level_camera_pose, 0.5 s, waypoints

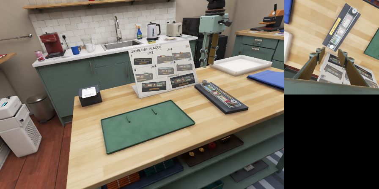R 356 289 828, 0 100 1, -82 0 -57, 60. Camera 464, -4 50 87, 100 9 0
R589572457500600501418500443060

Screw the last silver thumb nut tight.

R589570457500600500418500443060
